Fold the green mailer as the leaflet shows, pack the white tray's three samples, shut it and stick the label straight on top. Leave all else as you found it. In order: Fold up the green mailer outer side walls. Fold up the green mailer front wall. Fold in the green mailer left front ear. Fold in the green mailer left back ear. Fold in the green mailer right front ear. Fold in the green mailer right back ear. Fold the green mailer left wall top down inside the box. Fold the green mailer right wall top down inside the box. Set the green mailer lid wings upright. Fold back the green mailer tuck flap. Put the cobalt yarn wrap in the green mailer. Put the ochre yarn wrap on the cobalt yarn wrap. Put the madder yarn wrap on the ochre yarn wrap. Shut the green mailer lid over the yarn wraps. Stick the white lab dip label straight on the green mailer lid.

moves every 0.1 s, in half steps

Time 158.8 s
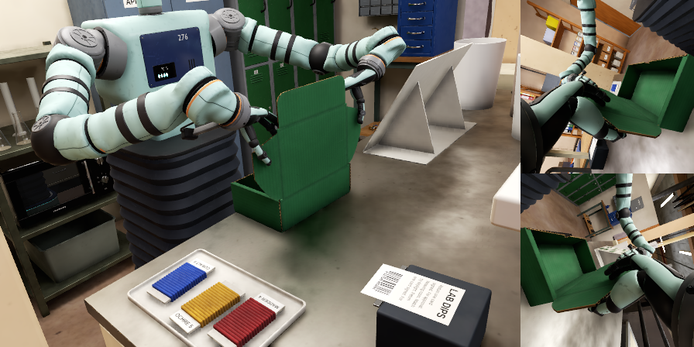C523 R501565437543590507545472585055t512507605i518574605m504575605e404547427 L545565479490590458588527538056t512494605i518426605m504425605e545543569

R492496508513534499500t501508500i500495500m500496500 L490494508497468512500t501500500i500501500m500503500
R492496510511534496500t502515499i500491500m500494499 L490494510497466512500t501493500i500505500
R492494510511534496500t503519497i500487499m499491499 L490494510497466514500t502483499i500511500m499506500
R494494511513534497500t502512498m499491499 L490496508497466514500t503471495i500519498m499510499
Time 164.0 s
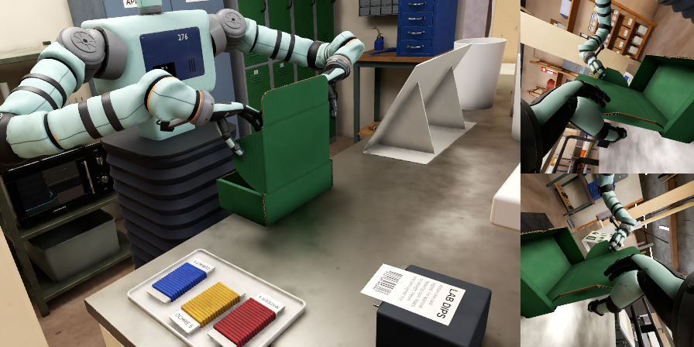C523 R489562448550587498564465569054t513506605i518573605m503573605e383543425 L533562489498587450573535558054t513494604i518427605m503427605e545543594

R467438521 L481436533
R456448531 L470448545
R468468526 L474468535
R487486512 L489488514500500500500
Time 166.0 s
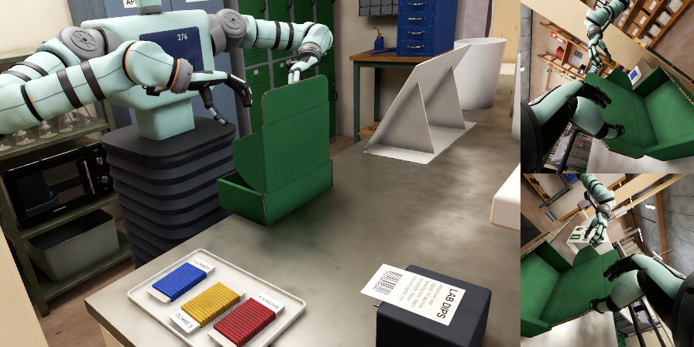C523 R483548455547588499578459547047t513511605i518569605m503571605e376533423 L520557499501591459543537582041t513487604i518434605m503431605e545532606

R503488505512524503500t500499500i500499500m500498500 L479518495507468514500t500493500i500505500m500503500
R501488504512522501500 L481518494507468514500t500503501i500499501
R501488504514522501500t500501500i500499500m500498500 L483520494507466514500t500500501i500502500
R501490504514522503500t500504500i500497500m500499500 L483520492508466512500t500499500i500501500
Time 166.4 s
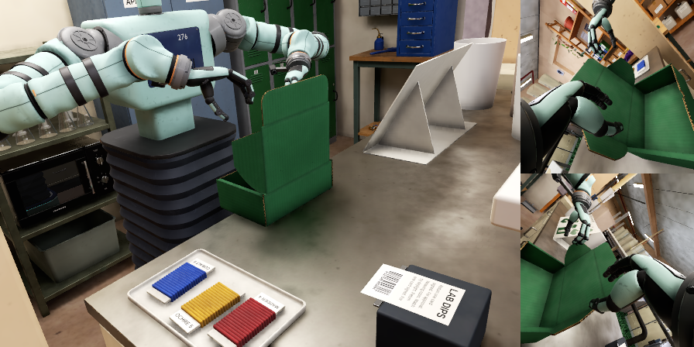C523 R484547455545589500586456528045t513510605i518568605m504569605e377533423 L517562498501593464517535592037t513485605i518436605m503434605e544538603

R503488507512522503500t500502500i500498500m500498500 L484520488507468514500t500499500i500502500m500502500
R503488505512522501500t500504500i500497500 L487522487507468514500t500497499m500501500
R503488505512522501500t500509499i500494500m500496500 L488522487509466514500t500490498i500505499m500503499
R501490504514522503500t500501500i500499500m500499500 L487522485509466514500t500499500i500502500m500504500
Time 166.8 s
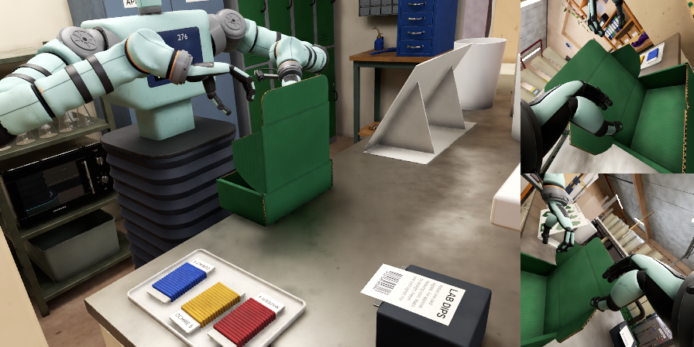C523 R485545456544590501589456508037t513515604i518564605m504567605e380535423 L514568495499596471490529595031t513481604i518438605m503436605e542548596

R501488504514522503500m500498500 L487522485508468512500t500493499i500505499m500503500
R503488505512522501500 L489524485508468512500t500502501i500500501m500501501
R503488505512522501500t500499500i500499500m500498500 L491526484508468512500t500500501i500503501m500504501
R503488507512522503500i500499500 L489528483507468514500t500497500i500501500m500502500
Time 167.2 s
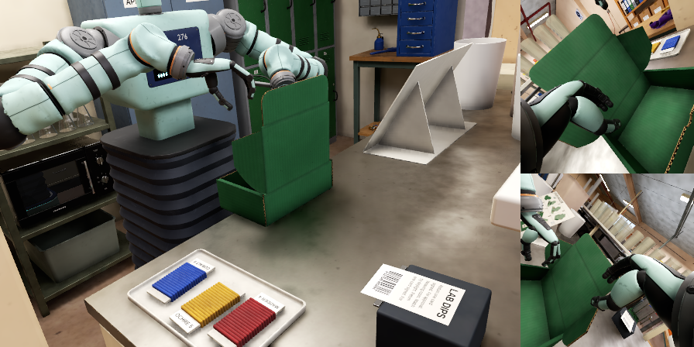C523 R486543457543590503590457489037t513515605i518564605m504565605e385536423 L512574491496597476464521591026t513479604i518441605m503439605e539556586

R503488507512522503500t500501500i500498500m500498500 L489530483507466514500t501485496i500509497m500506498
R503490505512522503500t500505500i500498500 L491538484508466512500t500498500i500503500m500504500
R503490505514522503500t500502500m500498500 L489546485508468512500t500495499i500504500m500503500
R501488506514522503500t500506499i500496499 L491560486508472512500t499505502i500497502m500500501
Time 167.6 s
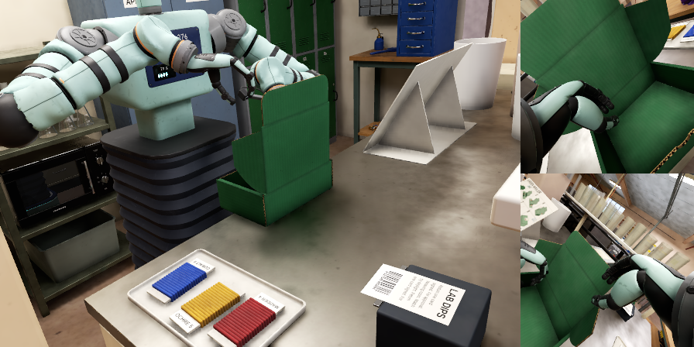C523 R487541457542591505587461469032t513518605i518562605m504563605e390535422 L509583487491598480440511579014t513472603i518446605m503444605e533565578

R501488506512522503500t500501500i500499500m500498500e531498501 L492574488506476510500t500500501i500503500m500505500
R503488507512522503500t500503500i500498500m500499500 L495588495503484507500t500499500i500502500m500502500
R503488507512522503500t500499500m500498500 L498592502t502485495i499511496m500506498
R505488507512522503500t500503500i500498500 L499564504t500499500i500501500m500501500
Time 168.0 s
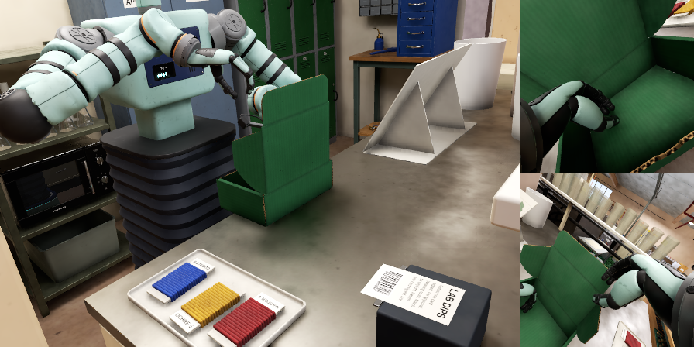C523 R487539458541591506581467451028t513520604i518560605m504561605e397533422 L508602485488598482430504571008t513469603i518450604m503447605e526572578

R505488505512522501500t499500500i500499500m500498500 L500530502t501492497i500505498m500503499
R503490505512522501500t500504500i500498500m500499500 L500514502t499507502i501496502m500500501e503498503
R503490503512522503500t500499500i500500501 L502510500t500498500i500501500m500501500
R516488493 L513506488t499507503i500497502m500500501
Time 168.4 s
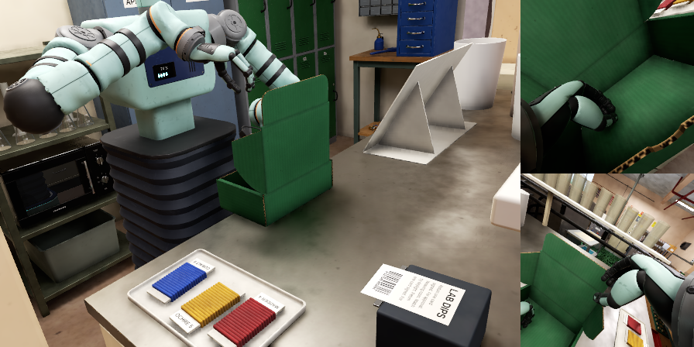C523 R488537459541591508571473435024t513522604i518558605m504559605e403529421 L509607485488598482430505572005t513468603i518451605m503449605e526573579

R528488486502504500500i500501500 L525500479500498500500i500498501
R533490481 L532498474t499505501m500498502
R535490479 L535498473500496500500m500497502
R537488480 L535500471m500497501
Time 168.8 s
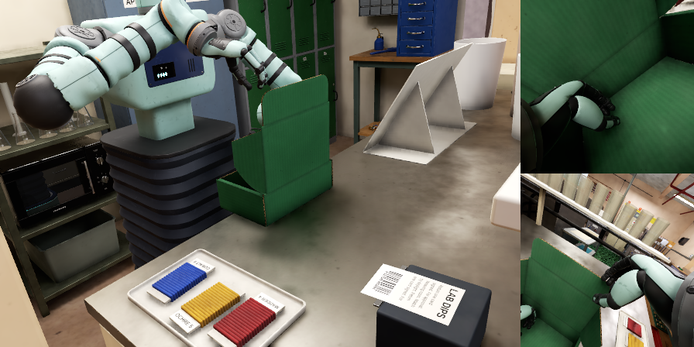C523 R495535455541591508570474434026t513520604i518559605m504559605e407529422 L515607480488598482429505570010t513473605i518449605m503451605e527571575

R535488479 L535500473
R535488481 L532500474498498500500m500495502
R530490484 L530500474498496500500e509486477
R519494490 L520500484m500495502
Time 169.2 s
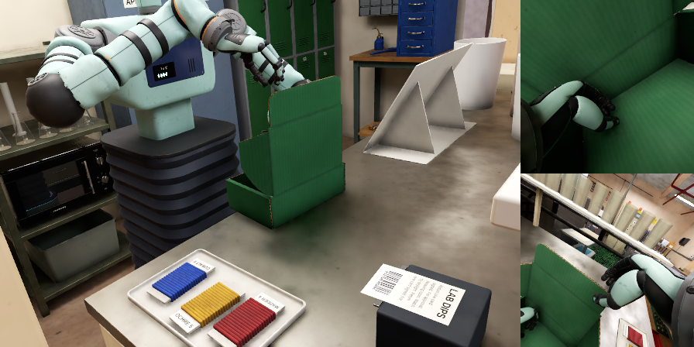C523 R503533450541591508570475434026t513520604i518559605m504559605e412529423 L522608473489598481428505569010t512473604i518449606m504451605e529568570

Lt501500500m500495502
R500496502 Lm500494502
hold
hold
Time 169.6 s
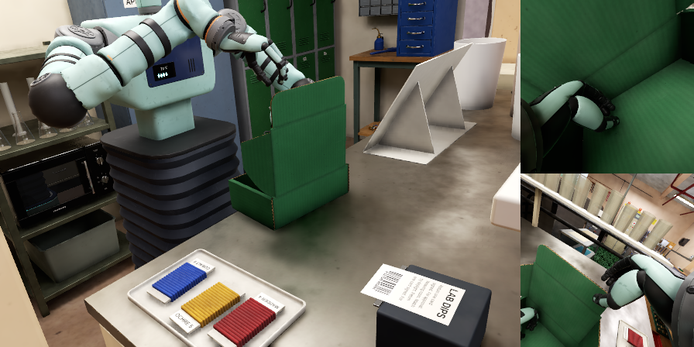C523 R504533449541591508570474434026t513520604i518559605m504559605e412529423 L523608473489598481428505569010t513472604i518449606m504450605e529568570

hold
R500498500 Lm499494503
R502498500
hold
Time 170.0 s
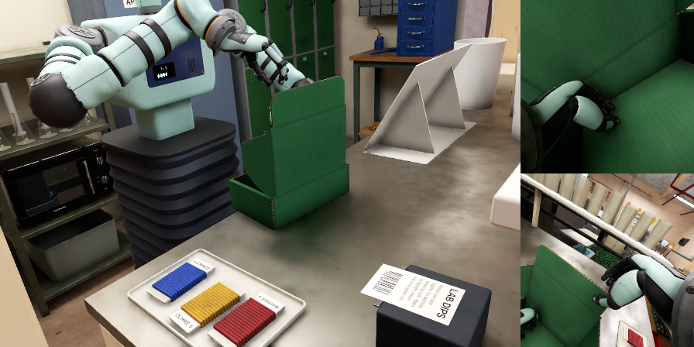C523 R504533449541591508570474434026t513520604i518559605m504559605e412529423 L523608472489598481428505569010t513472604i518449606m503450605e529568570

hold
L480494498500512500500i500501500m500496502
L457490489500522500500m500498501
L446490474500520500500t500496499i500504499m500503499
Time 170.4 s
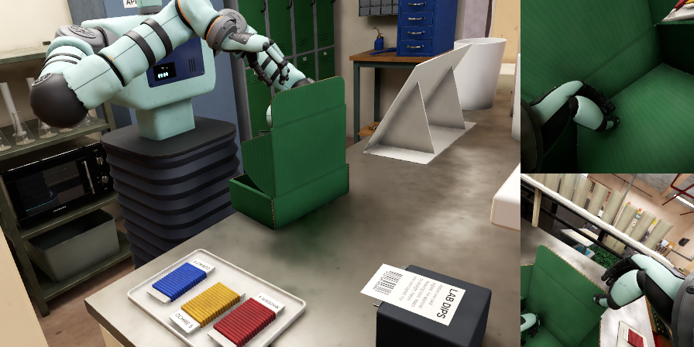C523 R505533449541591508570474434026t513520604i518559605m504559605e412529423 L517607470487598482435505576011t513472604i518450605m503447606e529568569

R498496500 L445492463500512500500t501491498i500506498m500506498
R498494500 L446494455t501486495i499509496m500507497
R500494498 L453496453t500501500i499500500m500501499
R503494497 L483496464500496500500t499505502i500496502m500499501
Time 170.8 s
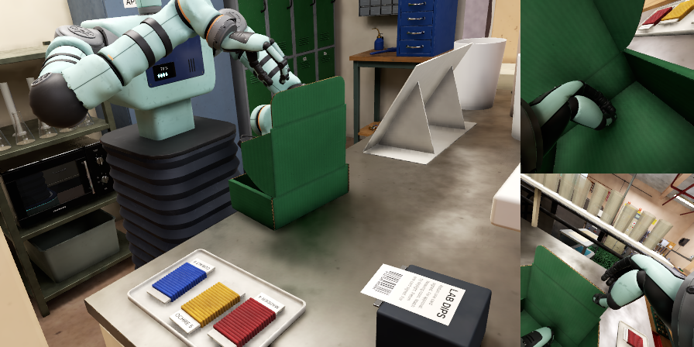C523 R505533448541591508570474434026t513520604i518559605m504559605e413528423 L507606461487598483437505578000t513466602i517454604m503452604e524569558

R504494499 L514496472500490500500e496490471
R506494499 L530496476498488500500
R506494499 L531496478498488500500
R504492499 L529496478500486500500
